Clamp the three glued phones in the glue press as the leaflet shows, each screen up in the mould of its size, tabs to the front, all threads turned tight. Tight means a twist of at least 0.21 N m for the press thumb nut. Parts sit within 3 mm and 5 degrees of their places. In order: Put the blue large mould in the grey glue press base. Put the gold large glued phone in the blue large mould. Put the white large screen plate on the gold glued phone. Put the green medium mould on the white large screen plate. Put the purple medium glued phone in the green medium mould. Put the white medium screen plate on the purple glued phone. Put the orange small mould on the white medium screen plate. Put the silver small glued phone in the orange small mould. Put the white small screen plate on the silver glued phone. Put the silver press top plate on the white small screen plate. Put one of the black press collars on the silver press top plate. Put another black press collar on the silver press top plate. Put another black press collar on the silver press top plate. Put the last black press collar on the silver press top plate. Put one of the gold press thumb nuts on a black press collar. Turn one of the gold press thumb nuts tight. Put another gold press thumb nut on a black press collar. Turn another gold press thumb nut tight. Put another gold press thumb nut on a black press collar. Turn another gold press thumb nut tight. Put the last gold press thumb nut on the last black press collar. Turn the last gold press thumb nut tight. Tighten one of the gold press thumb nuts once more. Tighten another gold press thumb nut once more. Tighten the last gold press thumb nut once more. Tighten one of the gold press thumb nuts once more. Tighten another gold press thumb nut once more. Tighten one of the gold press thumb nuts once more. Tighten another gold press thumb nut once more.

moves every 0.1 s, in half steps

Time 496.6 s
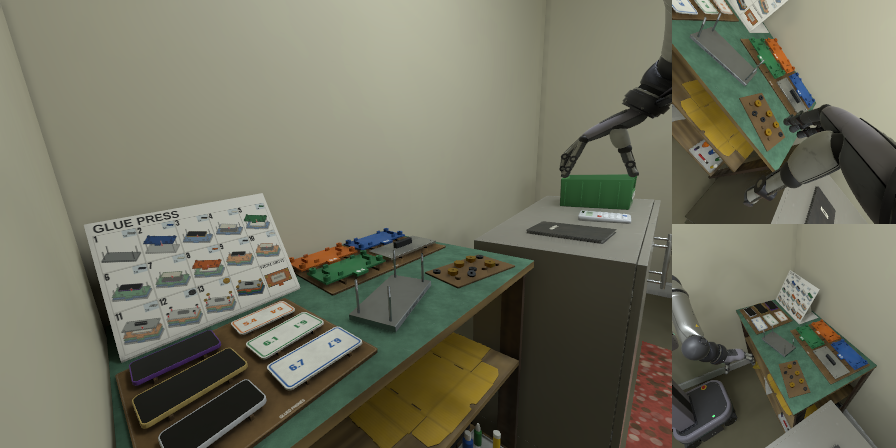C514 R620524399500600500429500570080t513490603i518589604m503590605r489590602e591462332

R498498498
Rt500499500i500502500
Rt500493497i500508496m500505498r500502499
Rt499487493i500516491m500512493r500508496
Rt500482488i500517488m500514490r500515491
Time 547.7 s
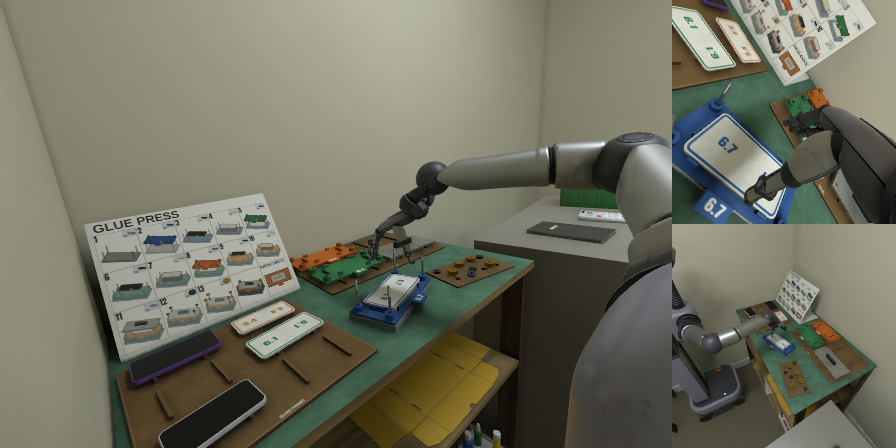C514 R520563415497600492417502556080t512490603i517587605m503589606r489589602e602517364

R498480498
hold
hold
hold
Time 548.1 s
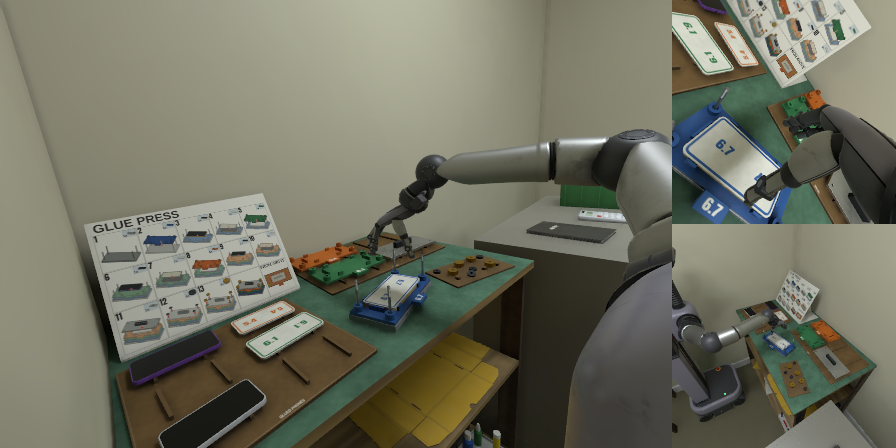C514 R520561415497600492417502556080t512490603i517587605m503589606r489589602e602516364

B501499500
B504492500
B511480500
B518468500
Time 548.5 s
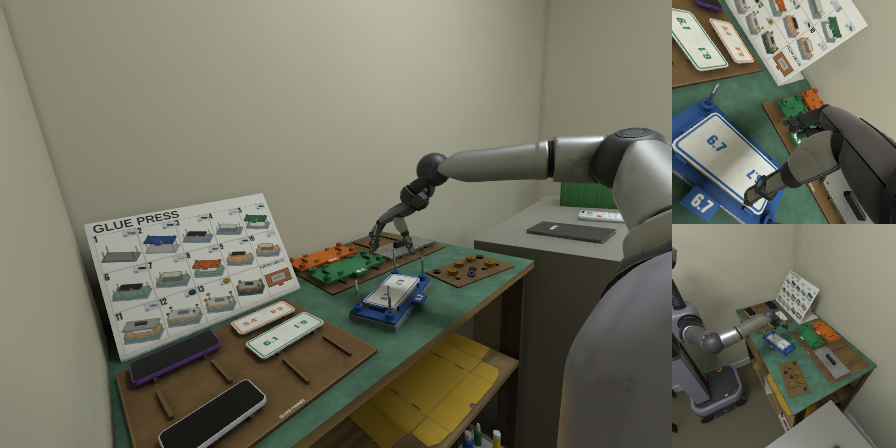C514 R521560418497600493417502556080t512490603i517587605m503589606r489589602e603516368

B524458500
B527452501
B528451501
B525456500
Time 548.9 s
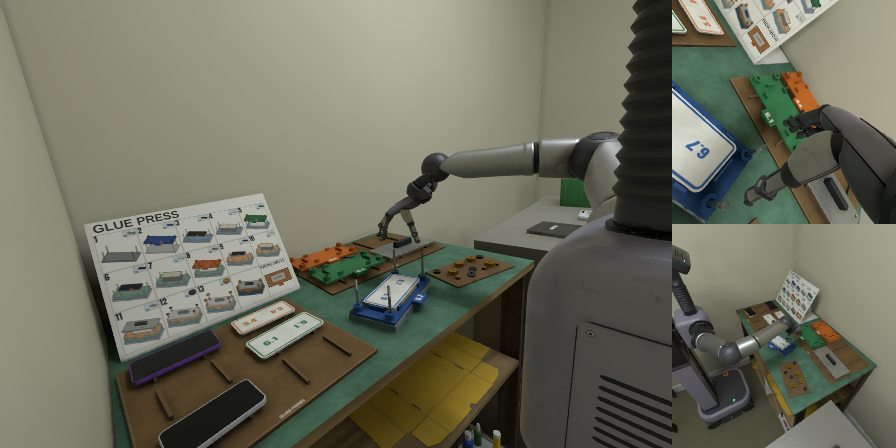C514 R531561444497600492417502556080t512490603i517587605m503589606r489589602e612516389

B520464500
B514475500
B507489500
hold
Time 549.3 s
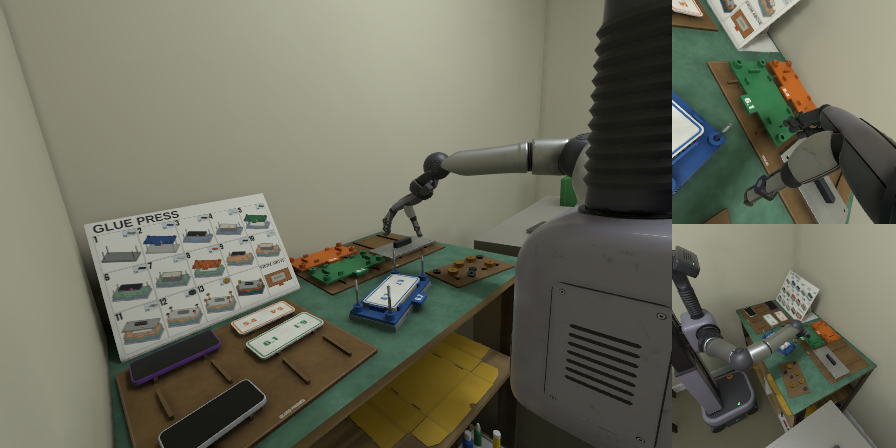C514 R535561454497600492417502555080t512490603i517587605m503589606r489589602e616516402

hold
hold
hold
hold
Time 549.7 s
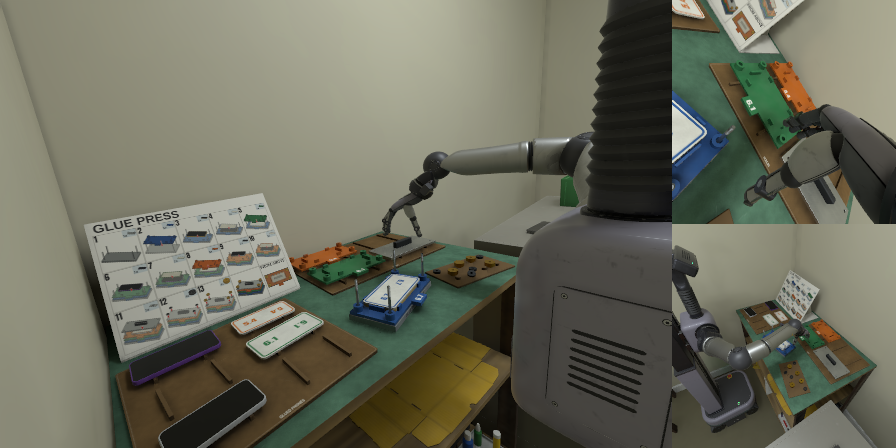C514 R534561453497600492417502556080t512490603i517587605m503589606r489589602e616516401

hold
hold
R484506509500504502500t500498499i500504499m500502499r500502499
R467516524499508504500
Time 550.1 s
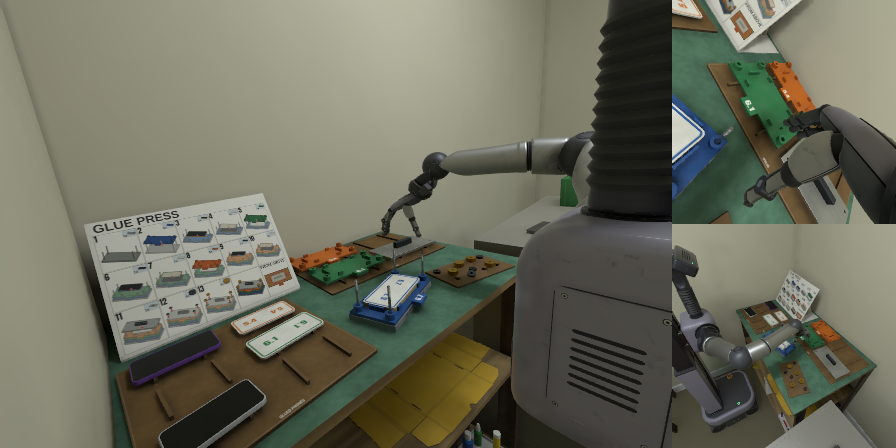C514 R533561454496600492418502557080t512489603i517589604m503590605r489590602e616516401

R444528540497514506500
R427534554497518506500
R415540562497522508500
R411544565498524510500
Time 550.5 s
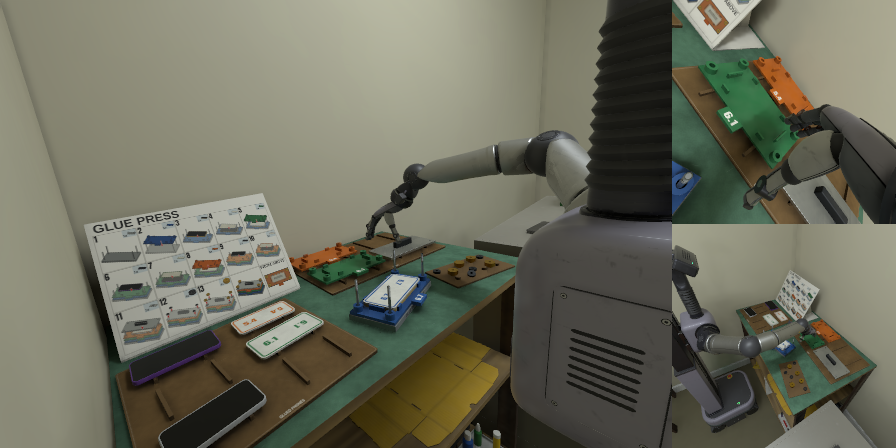C514 R520568464492599490424500565080t512488602i517591603m503591605r489591601e602514406

R411544563498524510500
R418540560499522508500
R434532549499518506500
R451522534501512506500
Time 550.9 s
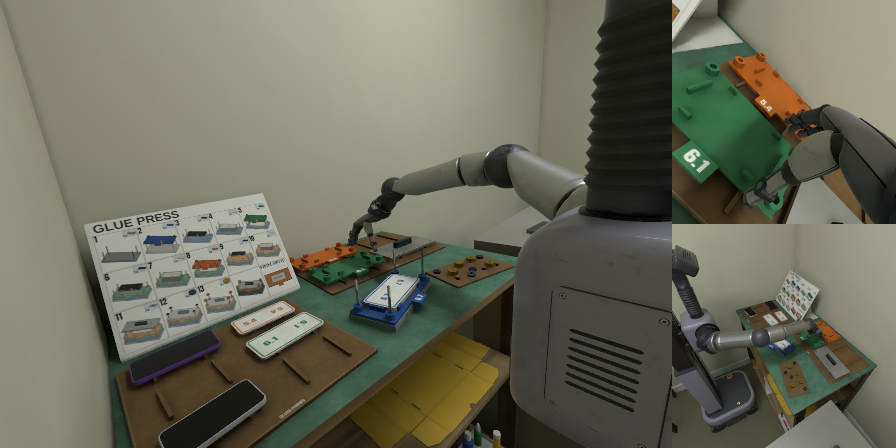C514 R508574473487599490432499574080t512488602i517591603m503591605r489591601e583518410

R474512518
R489502506502504502500
hold
hold
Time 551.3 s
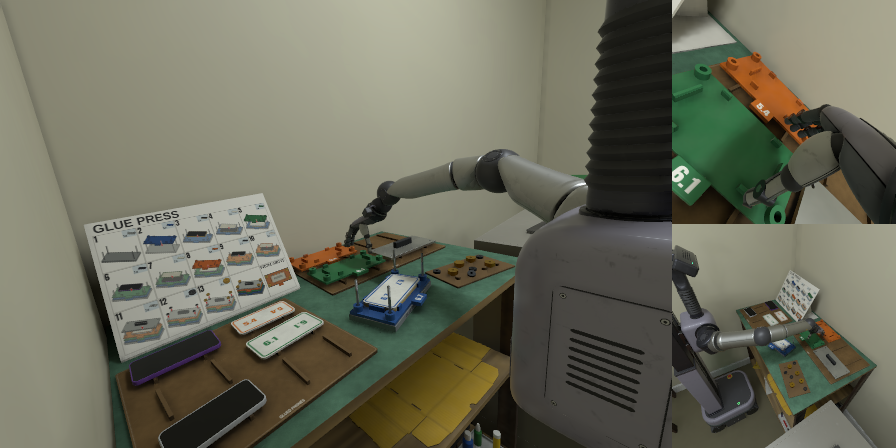C514 R504576476485598490435497576080t512488603i517591603m503591605r489591601e579520411

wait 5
R501496496
hold
hold
R500498498
hold
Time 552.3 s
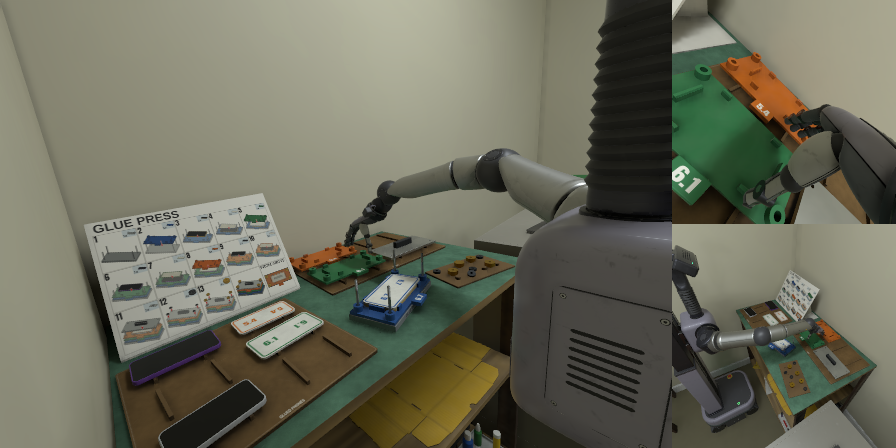C514 R504576475485598491435497576080t512488602i517591603m503591605r489591601e579520411

R500506498
R498522498500498500500
R498534500
R498536500e497524506
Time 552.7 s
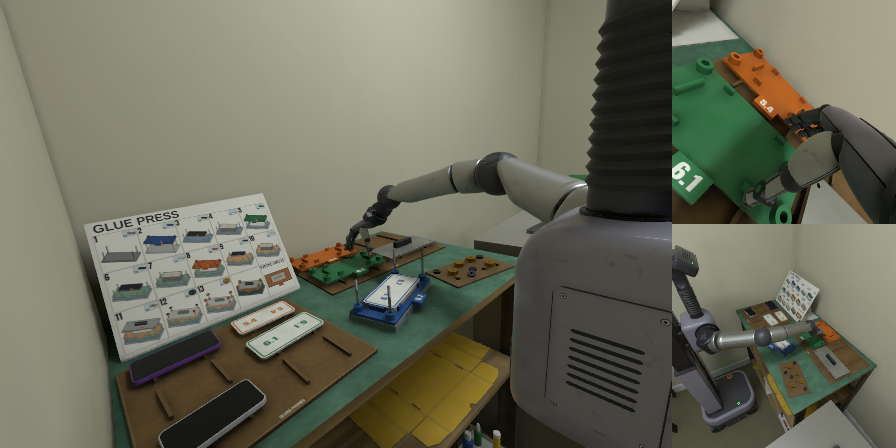C514 R504580476485598490434497575080t512488602i517591603m503591605r489591601e579522411

R500532498e501524506
R500526498
R501518496
R500510498
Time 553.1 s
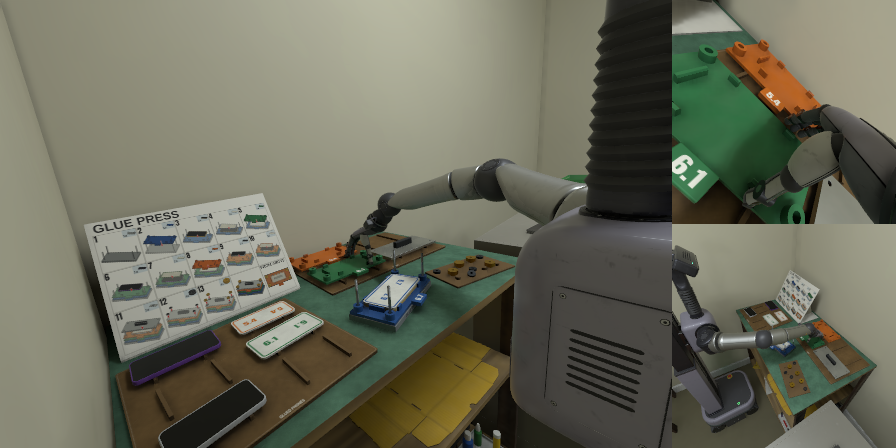C514 R504585476485598490434497575080t512488602i517591603m503591605r489591601e579525412

hold
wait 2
Rt500507502i500491502m500492501r501492501
Rt500511502i500488502m500488501r501489501
Rm500488500r500488501
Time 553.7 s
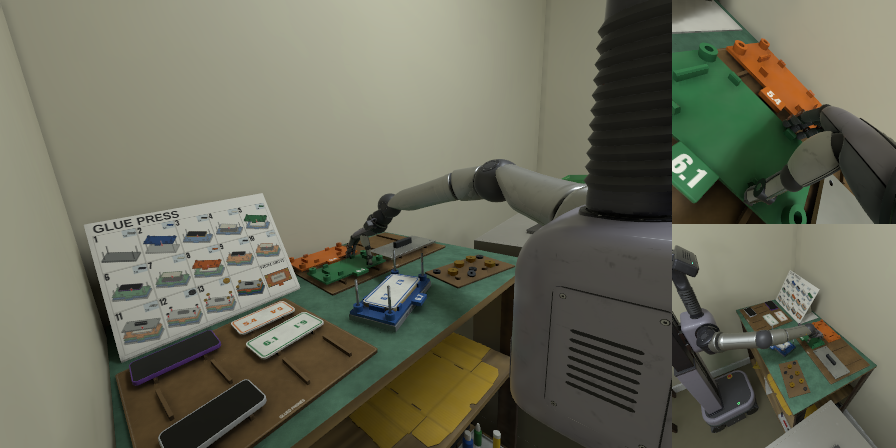C514 R504585476485598490434497575080t513491603i517583605m503588605r490585602e578525412

Rt500497499i500489500m500499500r500488500
Ri500488500m501500500r500487500
Ri500489500r500488500
Rt500521504i500497501m500495501r500501500
